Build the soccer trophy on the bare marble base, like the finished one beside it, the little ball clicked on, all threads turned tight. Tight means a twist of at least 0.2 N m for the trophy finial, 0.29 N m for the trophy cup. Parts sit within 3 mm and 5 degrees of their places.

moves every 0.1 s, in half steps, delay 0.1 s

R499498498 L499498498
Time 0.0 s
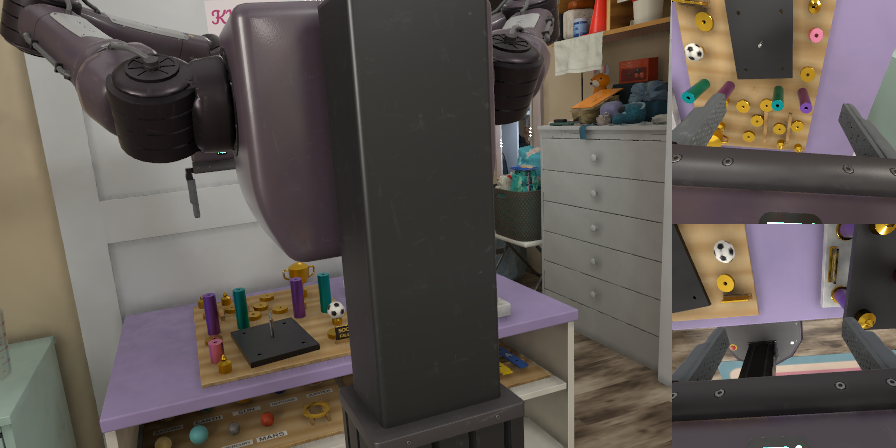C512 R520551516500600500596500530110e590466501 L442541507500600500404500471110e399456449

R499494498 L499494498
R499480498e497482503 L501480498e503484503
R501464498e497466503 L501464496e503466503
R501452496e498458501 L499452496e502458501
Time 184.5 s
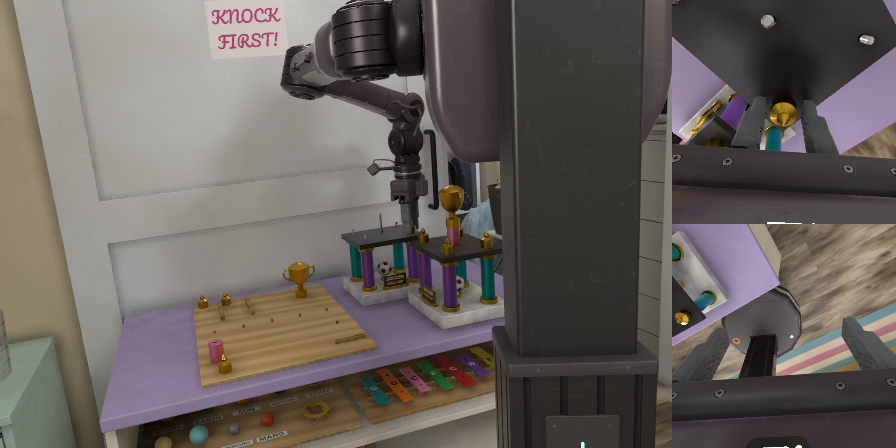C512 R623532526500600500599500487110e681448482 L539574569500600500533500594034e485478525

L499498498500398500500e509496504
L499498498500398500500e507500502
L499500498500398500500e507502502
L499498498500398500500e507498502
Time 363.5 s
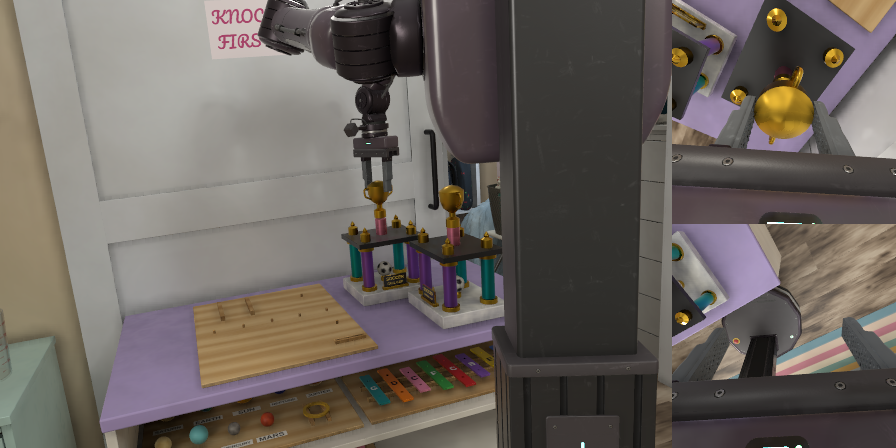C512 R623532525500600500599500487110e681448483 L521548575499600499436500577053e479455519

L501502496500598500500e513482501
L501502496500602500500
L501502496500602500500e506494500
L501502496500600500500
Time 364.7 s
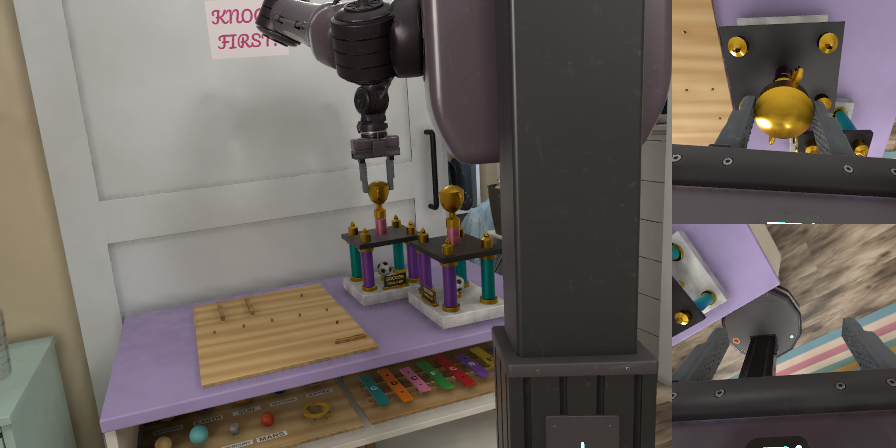C512 R623532526500600500599500487110e681448482 L521548575500600502600500498053e478451518

L499500496501598502500e505506505
L499500496501600502500
L499500496501600502500e508506506
L499500496501600502500e506508507
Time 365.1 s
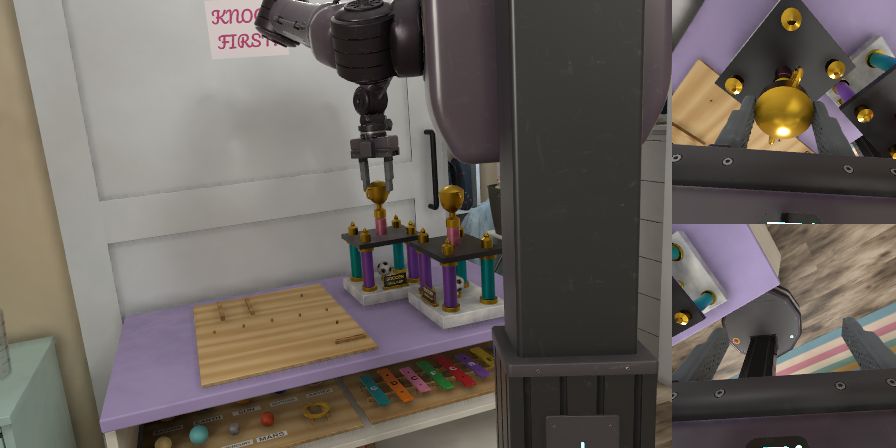C512 R623532526500600500599500487110e681448482 L521548575501600501570500429053e478451518

L499500496501600502500e506510507
L499500496501600502500
L499500496501598502500
L499500496501598502540
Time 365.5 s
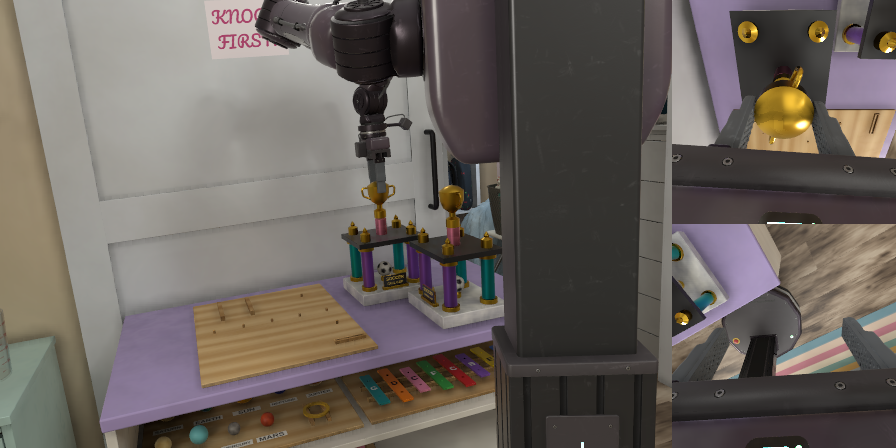C512 R623532526500600500599500487110e681448482 L521548575501600500501500400053e479451518

L499500498500600500540
L499500498500594500540
L499500498502556499540
L499498498502518499528
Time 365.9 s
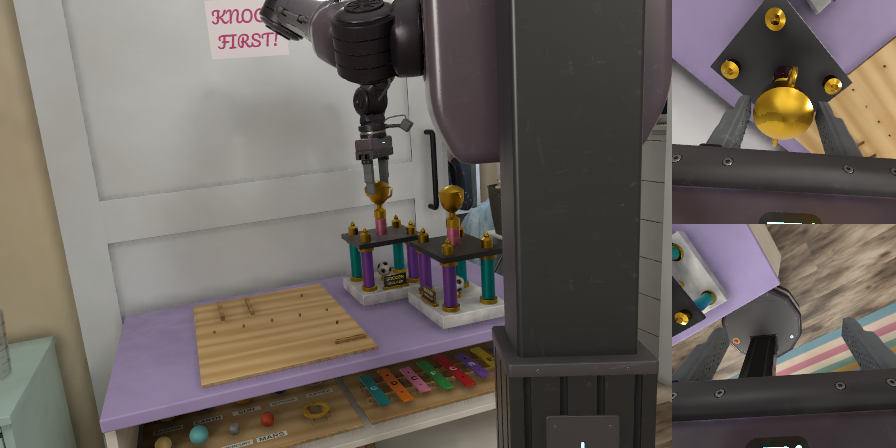C512 R623532525500600500599500487110e681448482 L521548575501600499436500423077e482447518

hold
L499498498
hold
hold
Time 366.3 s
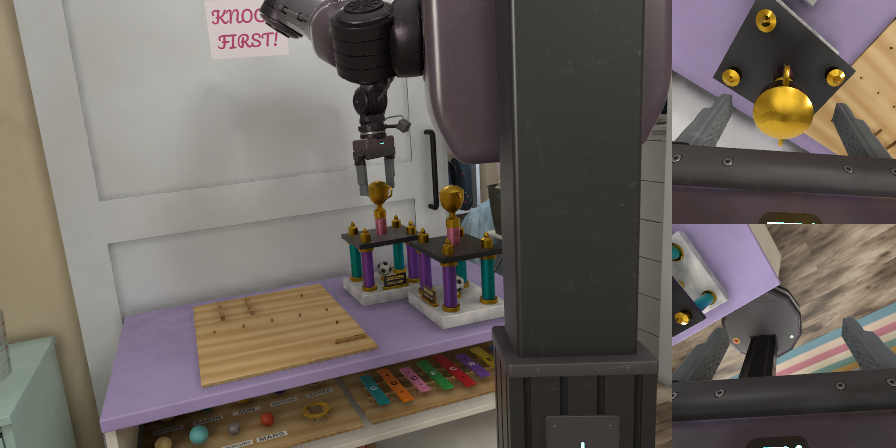C512 R623532526500600500599500487110e681448482 L521548575501600500434500425097e481447518

hold
L499498496500458500500
L499498496500414500500
L499500498500398500500
L499498498500398500500
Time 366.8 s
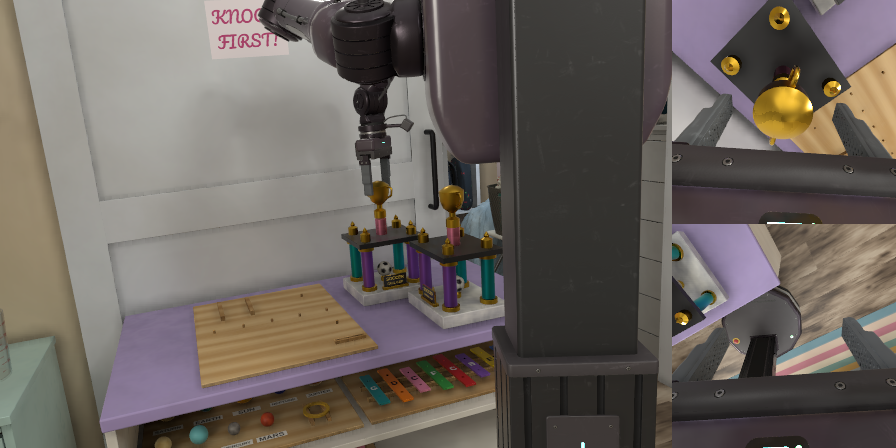C512 R623532526500600500599500487110e681448482 L521548575501600500471500404097e479451518

L499498496500398500500
L501498496500398500500
L501498496500398500500
L501498496500398500500e502514506
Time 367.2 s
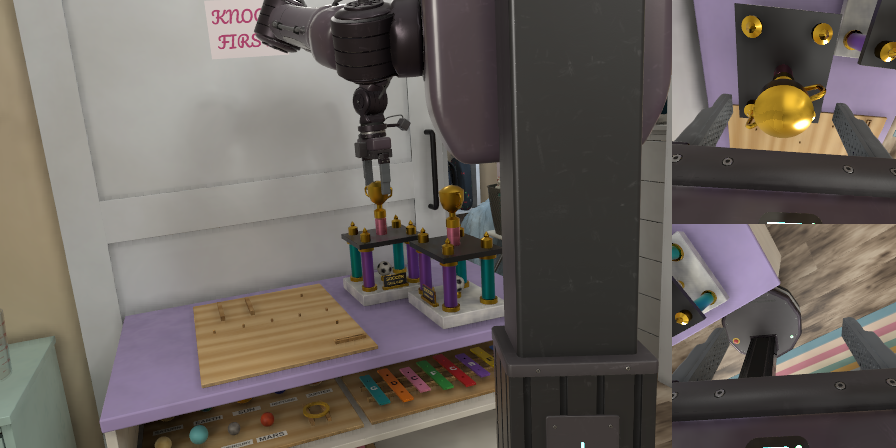C512 R623532526500600500599500487110e681448482 L521548575501600500547500412097e477456518

L501500498501398502500
L501500498501400502500
L501500496502400499500e505502503
L499498496502398499500
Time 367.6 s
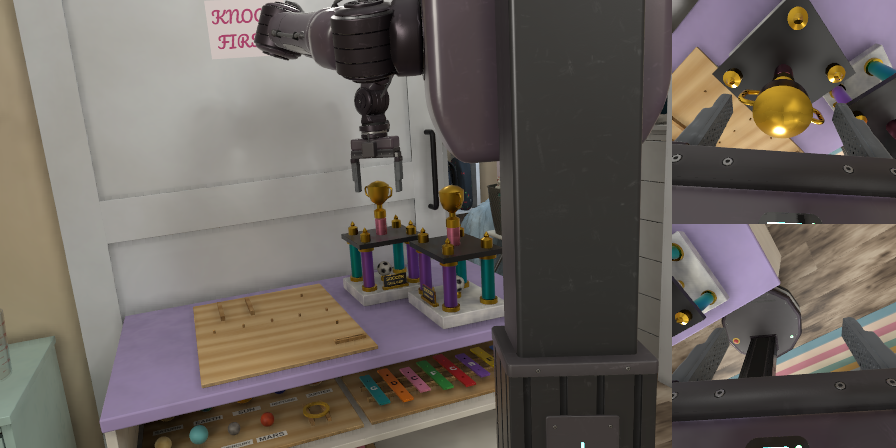C512 R623532526500600500599500487110e681448483 L521548575500600501596500471097e476457518

L501496498500398500500e509496504
L501498498500398500500
L501498498500398500500e510500506
L499500496500398500500e510500506
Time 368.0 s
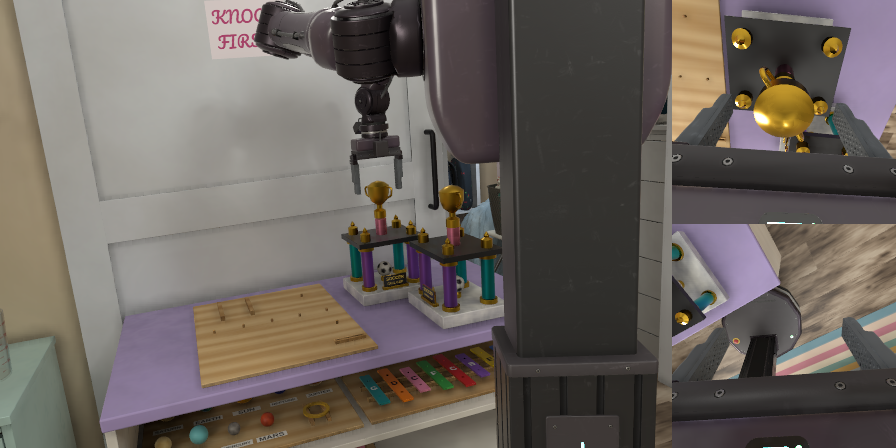C512 R623532525500600500599500487110e681448482 L521548574499600501588500547097e477457519

L500498500502398499500e507502504
L499500498500398500500e510502506
L501498498499398498500
L501496498500400500500e507496502
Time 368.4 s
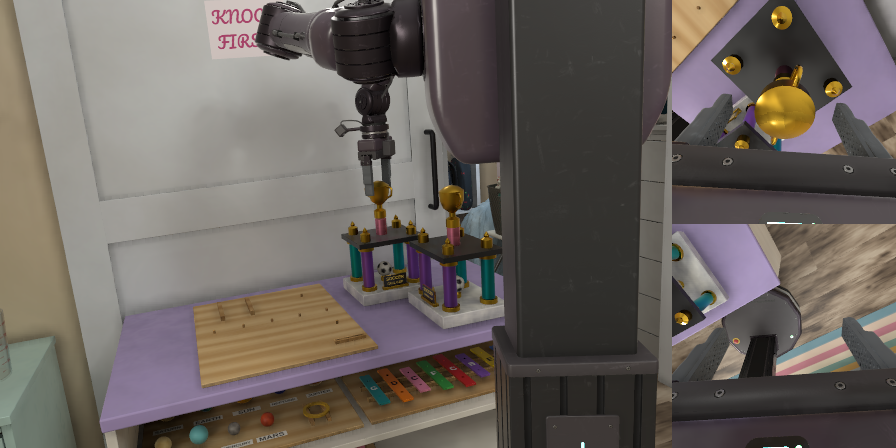C512 R623532526500600500599500487110e681448482 L521548575499600500529500596097e477458519

L499498498500398500500
L499498498502398499500e507500504
L499500496500398500500e507500504
L499498498500398500500e507502504
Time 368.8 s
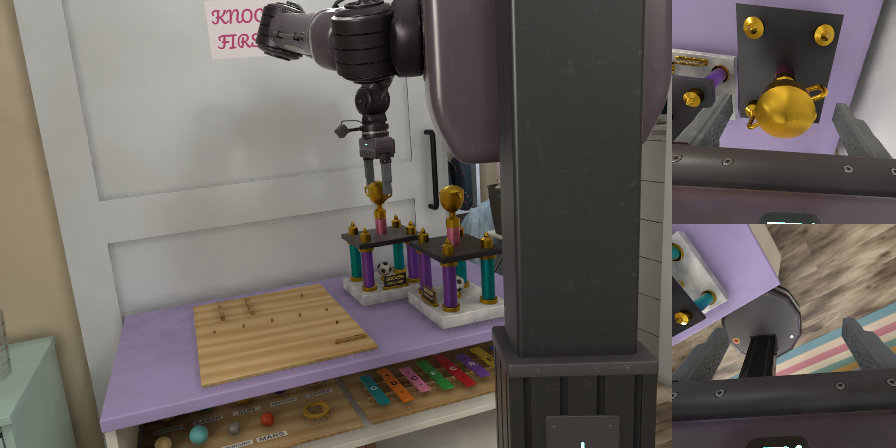C512 R623532526500600500599500487110e681448482 L521548575499600500452500588097e477457519

L499500498500398500500e509496504
L499498498500398500500
L499498498502400499500e503506503
L499500496502400499460e505500503
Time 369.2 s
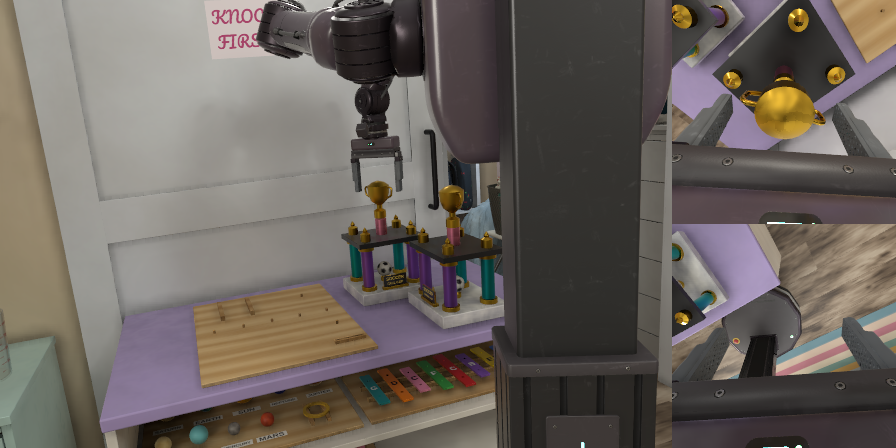C512 R623532526500600500599500487110e681448482 L521548575500600500404500528097e477458519

L499498496500398500460
L499498496500404500460
L499498498500442500500
L499498498500482500500
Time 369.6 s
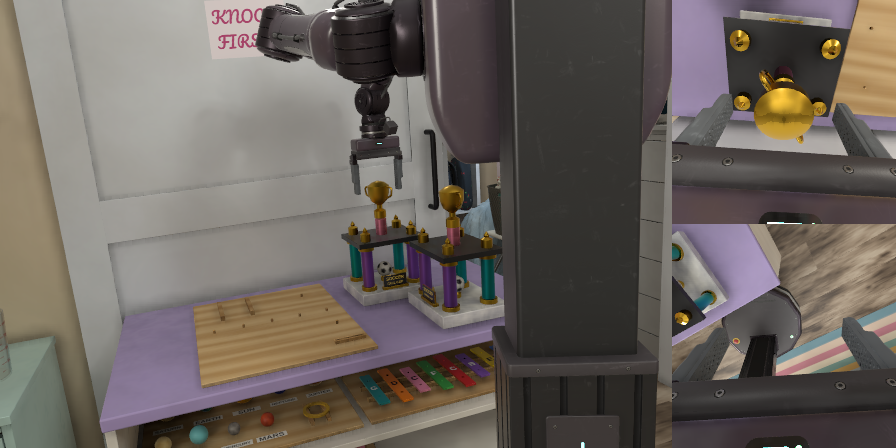C512 R623532526500600500599500487110e681448482 L521548575499600500409499458095e477460519

L499498498502498499460
L499498496502500499473
hold
L501498498
